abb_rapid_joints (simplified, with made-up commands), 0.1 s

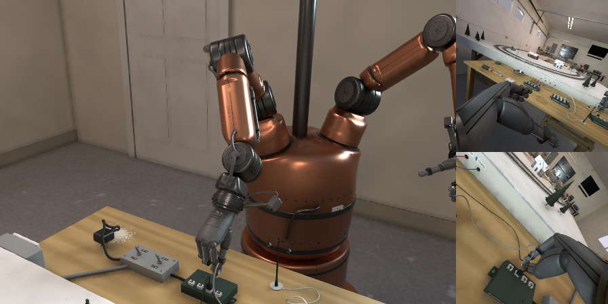R joints 15 43 -5 84 -84 28 96, 605 -419 839, 9 -2 -100, 66 -75 8, 0, tips 10 32 104, 14 46 106, 5 38 53, -8 36 47. L joints 13 34 -6 114 99 52 -81, 524 114 935, 5 -94 -35, -100 -4 -3, 81, tips 13 10 103, 18 -89 104, 3 -89 105, -11 -90 102. Torso joints 26. Camera 1307 -566 1358, -91 22 -36, 23 97 0
T_ROB_R: MoveAbsJ [15.0,42.8,-5.3,84.4,-83.5,28.3,96.1], v10, fine, tool0;
T_ROB_R: g_MoveTo 0.0;
T_ROB_R: Set_thumb [10.5,31.9,104.2];
T_ROB_R: Set_index [13.5,45.6,106.1];
T_ROB_R: Set_middle [5.4,38.1,53.0];
T_ROB_R: Set_ring [-8.3,35.6,47.1];
T_ROB_L: MoveAbsJ [12.6,34.0,-5.9,114.1,99.5,52.2,-81.4], v10, fine, tool0;
T_ROB_L: g_MoveTo 80.6;
T_ROB_L: Set_thumb [12.6,10.3,103.3];
T_ROB_L: Set_index [17.8,-89.0,104.3];
T_ROB_L: Set_middle [3.3,-89.5,105.3];
T_ROB_L: Set_ring [-10.6,-90.1,102.1];
Set_torso [26.1];

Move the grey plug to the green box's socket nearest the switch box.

T_ROB_R: MoveAbsJ [14.9,39.5,-7.2,87.9,-86.5,27.4,99.2], v150, fine, tool0;
T_ROB_R: Set_thumb [13.9,47.0,98.6];
T_ROB_R: Set_index [17.2,27.0,98.3];
T_ROB_R: Set_middle [5.4,38.1,52.9];
T_ROB_R: Set_ring [-8.3,35.7,47.0];
